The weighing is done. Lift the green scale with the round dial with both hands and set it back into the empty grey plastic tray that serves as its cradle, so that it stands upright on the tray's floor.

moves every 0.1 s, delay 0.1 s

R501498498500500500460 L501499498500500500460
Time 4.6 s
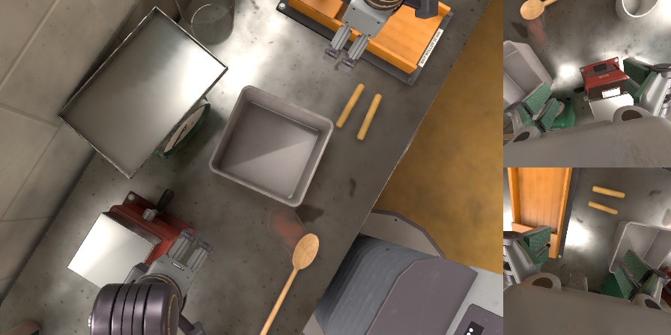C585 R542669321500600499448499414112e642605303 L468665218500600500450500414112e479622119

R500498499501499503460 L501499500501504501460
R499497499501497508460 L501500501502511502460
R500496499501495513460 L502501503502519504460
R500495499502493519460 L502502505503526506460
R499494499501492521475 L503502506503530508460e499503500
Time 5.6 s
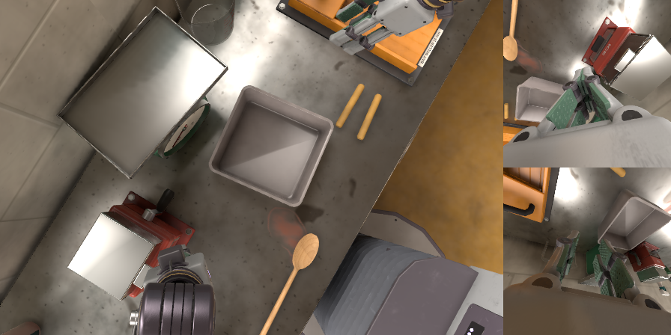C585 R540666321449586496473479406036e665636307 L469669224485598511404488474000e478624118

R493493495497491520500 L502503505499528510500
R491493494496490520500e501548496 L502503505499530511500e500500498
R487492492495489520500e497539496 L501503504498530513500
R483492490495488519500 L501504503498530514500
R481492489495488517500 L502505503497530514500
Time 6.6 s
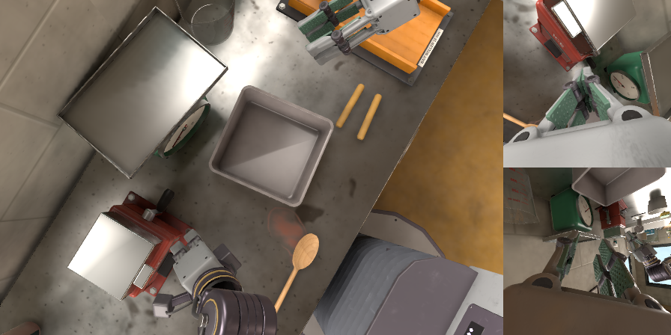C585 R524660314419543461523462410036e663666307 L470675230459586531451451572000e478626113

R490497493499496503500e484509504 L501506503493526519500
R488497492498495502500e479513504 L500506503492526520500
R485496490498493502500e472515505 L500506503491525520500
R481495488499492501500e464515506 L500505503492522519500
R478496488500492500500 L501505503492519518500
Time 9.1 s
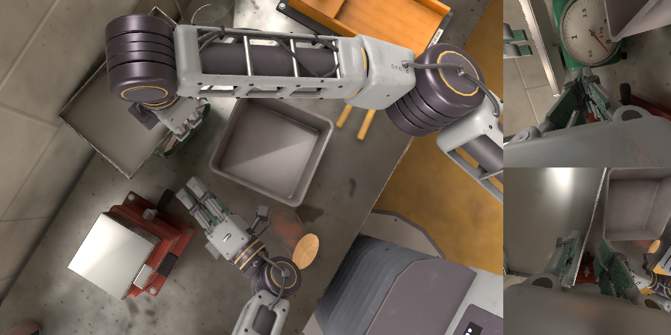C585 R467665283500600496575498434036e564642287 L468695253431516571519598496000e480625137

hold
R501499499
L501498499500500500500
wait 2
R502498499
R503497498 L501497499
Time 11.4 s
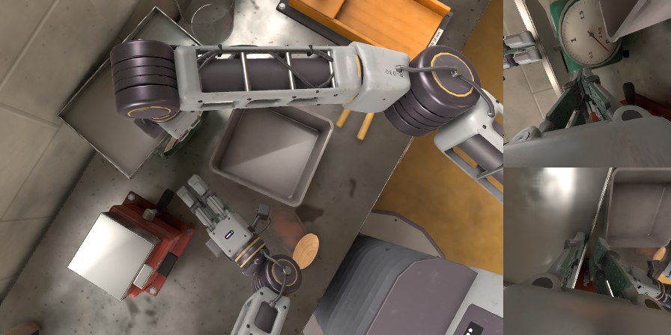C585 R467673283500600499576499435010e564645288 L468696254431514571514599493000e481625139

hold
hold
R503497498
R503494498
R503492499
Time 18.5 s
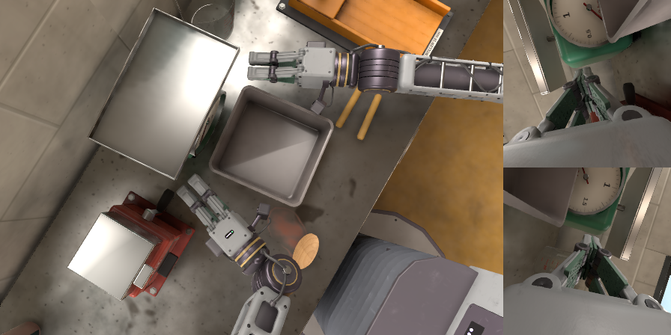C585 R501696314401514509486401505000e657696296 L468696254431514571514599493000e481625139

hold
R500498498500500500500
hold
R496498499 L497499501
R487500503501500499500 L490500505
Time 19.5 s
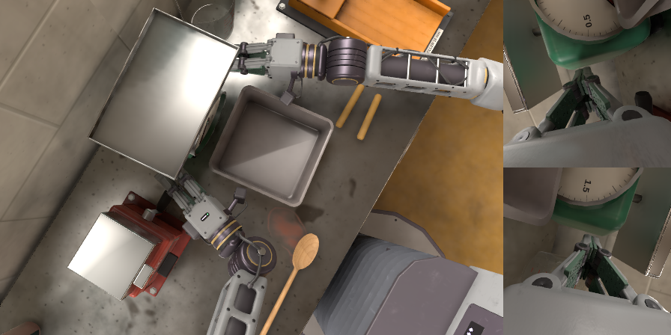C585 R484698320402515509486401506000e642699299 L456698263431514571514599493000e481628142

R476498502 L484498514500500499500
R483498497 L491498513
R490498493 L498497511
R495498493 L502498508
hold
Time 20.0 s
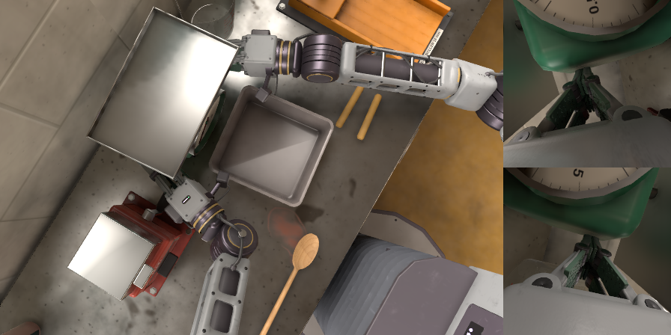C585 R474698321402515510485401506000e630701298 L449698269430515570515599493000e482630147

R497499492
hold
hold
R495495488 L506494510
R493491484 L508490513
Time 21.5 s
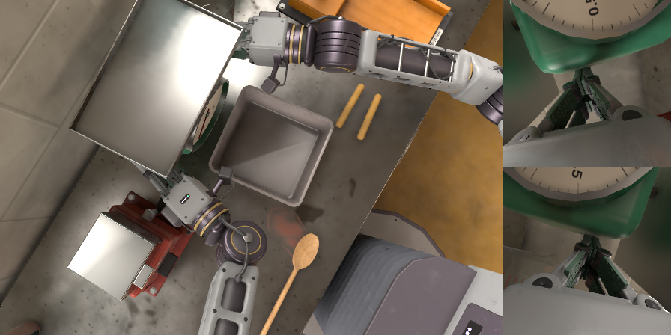C585 R479674319402517513484401507000e629698300 L453675268428516568516599493000e485616142

R531488468 L549485497501504501500
R534493466 L552490495
R533496467500495501500e536489500 L552493496
R531496468500494501500e536483501 L549494496
R527497468e533480501 L544494498502504501500
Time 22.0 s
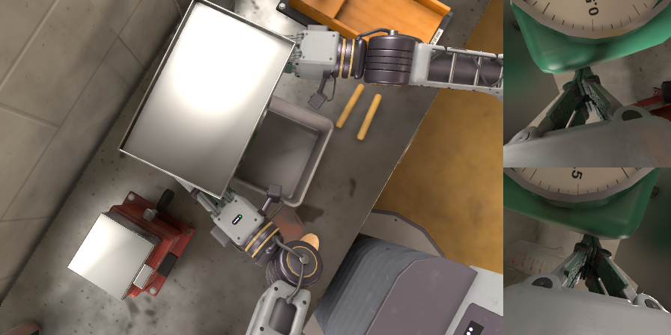C585 R499671312402517512484401506000e648694300 L474671260427516567515599493000e487610140

R524498469e529482500 L540495499
R521498470499494502500e524491495 L538494501e506496512
R521497470e519504488 L538495501
R523495469e516514482 L539494501
R520496470e512517482 L536494501
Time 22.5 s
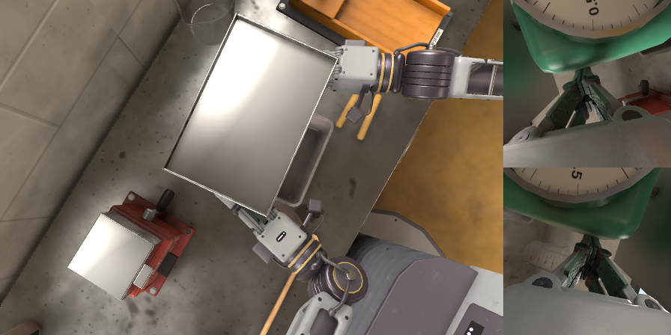C585 R514672306402516511485401507000e666690295 L490672253427516566515599493000e489607143

R512496473500494501500e506512487 L528493504501505501500
R504495477e501504495 L519493508
Re499498502
hold
L509494511
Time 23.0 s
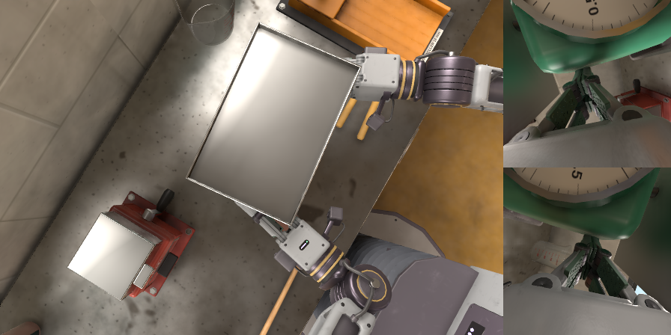C585 R521672303402516511484401507000e671698287 L497672251426516566515599493000e490607145

hold
L510493511
hold
R496497480 L510494511
R497500478 L511497510
R498504477 L512502508
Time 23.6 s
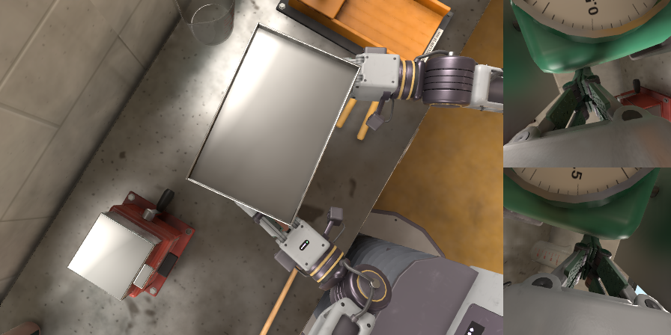C585 R521672303402516511484401507000e671698287 L497672251426516566515599493000e490607145

R497509478 L512508509
R496512479 L511511510
R495513480 L510511511
R495508481 L510506512
R495502481 L509500512502505500500
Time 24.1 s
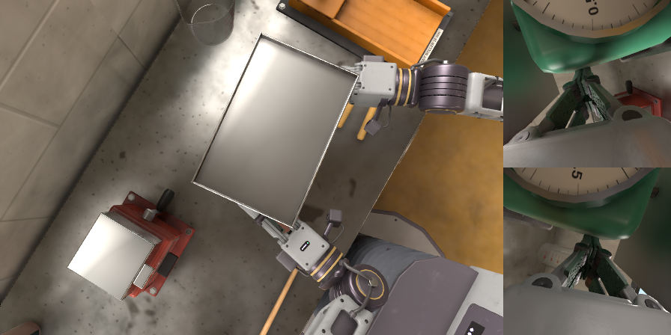C585 R522679302402516511485401507000e674700283 L498680249426516566515599493000e490611149

hold
R494495480
hold
hold
hold
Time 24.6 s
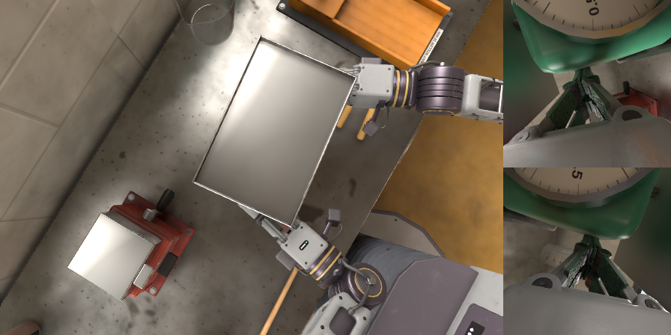C585 R522681302402516511484401507000e674701282 L498681249426516565516599493000e489612150

R495498481 L510497512
R495503481 L510502512
R494509481 L509507512
R494512481 L509510512
R494514481e501495505 L509513512
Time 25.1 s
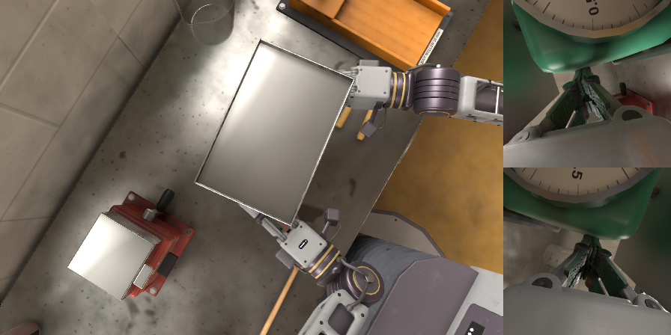C585 R522686302402516511484401507000e675701281 L498686250426516565515599493000e489614152

R495514481 L509513512
R495513481 L509510512
R495510481 L509508512
R495507481 L510505512
R494504481 L510503512
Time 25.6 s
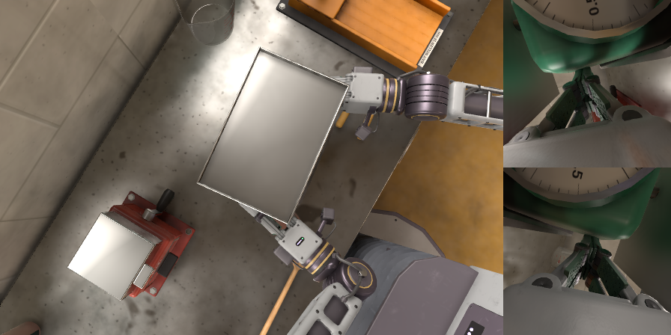C585 R522695302402516510484401507000e676701279 L498695250426516565515599493000e489620156

R494501481 L509500512
R494499481 L509498512
R494499481
hold
hold
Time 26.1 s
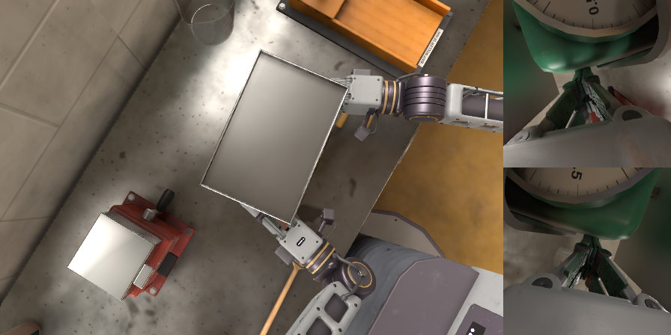C585 R522697302402515511486401507000e677702278 L499697249426515566514599493000e489622158

hold
R498498491 L503497502
R502498500 L498498491
R506497507 L493498478
R510496511501498500540 L491499467500501500540
R512496511500499500540 L492497464500500500540
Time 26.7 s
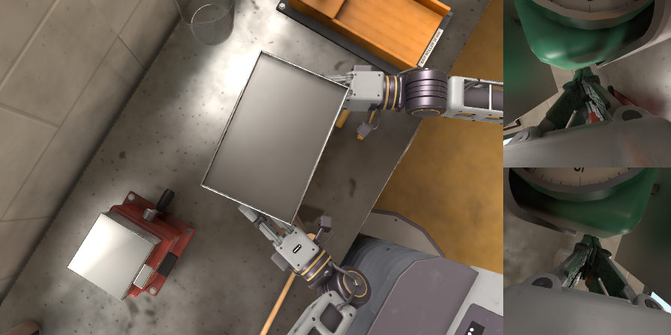C585 R524697304401515507486401507000e680693283 L497697245429515569515599493000e487620153

R513494511500499500540 L493496465500500500540
R512487510500500500540e509463512 L494495468500500500540
R511480508500500500540e507480503 L495492472501500500540
R509478505500500500540e506499495 L498491479501500500540
R507479502500500500540e503511492 L499491486500499500540
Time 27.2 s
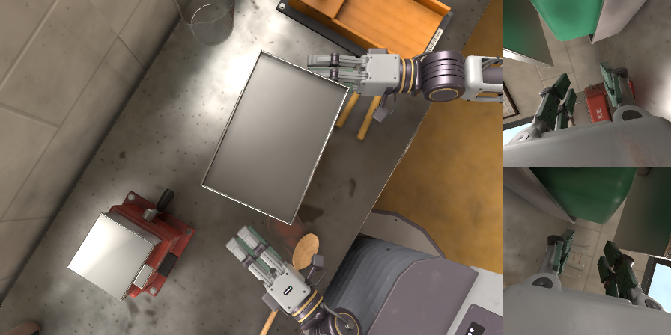C585 R530692310401515506485401507061e686675289 L494695228430515569515599494062e484615139

R504485501501500500533e502511494 L500494493500499501532
Re499504499
R500498499 L500499499500500500500
hold
hold
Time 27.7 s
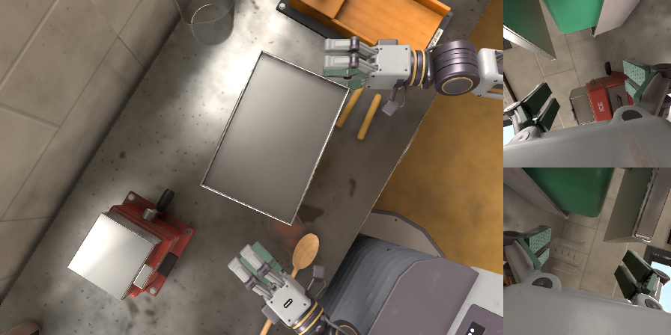C585 R532687311401516506485401506112e687678286 L493693225429515569514599494112e484613136

hold
hold
R500498498
hold
hold
R505492507
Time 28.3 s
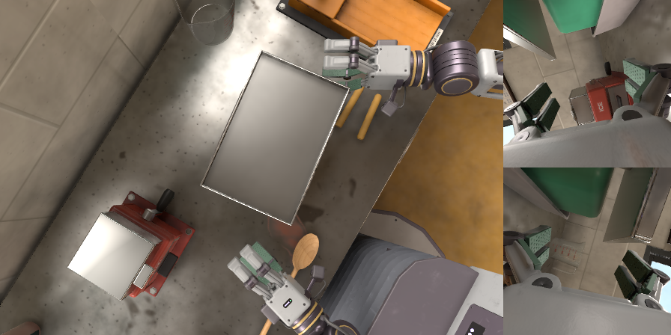C585 R532686311401515506485401506112e687679286 L493693225429515569515599494112e484613135

R511485516
R516480523
R517478526
R514481522
R509487515
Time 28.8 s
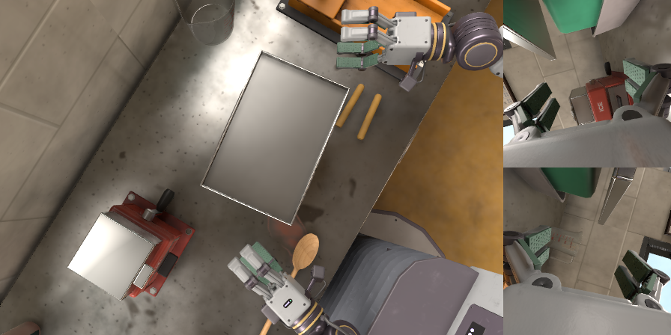C585 R539678322401515506485401506112e688684282 L493693225429515569515599494112e484613136

R505493506
hold
R500498498
hold
hold
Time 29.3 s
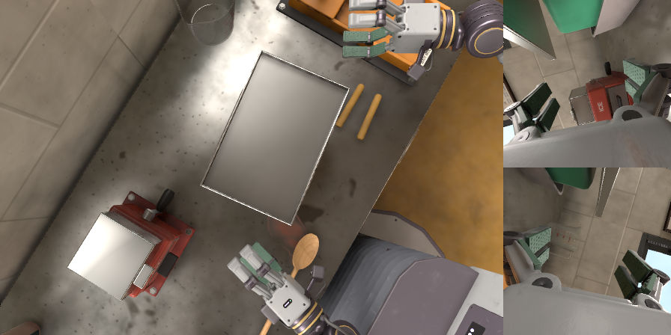C585 R540676325401515506485401506112e687686282 L493693225429515569515599494112e484613135

hold
hold
hold
hold
hold
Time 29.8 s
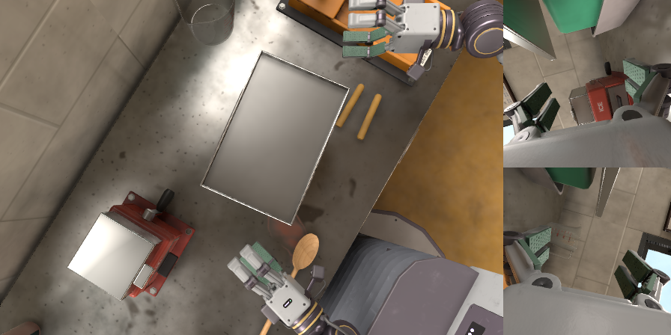C585 R540676325401515506485401506112e687686282 L493693225429515569515599494112e484613135

hold
hold
hold
hold
hold
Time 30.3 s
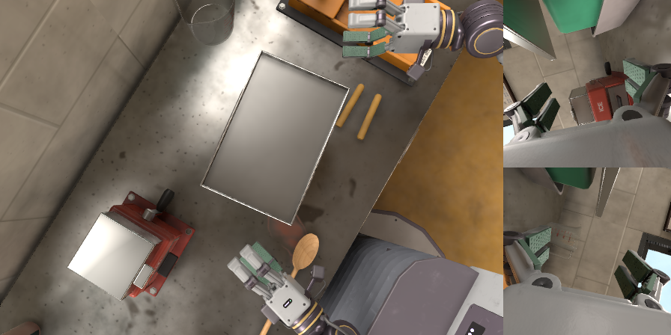C585 R540676325401515506485401506112e687686282 L493693225429515569515599494112e484613135

done
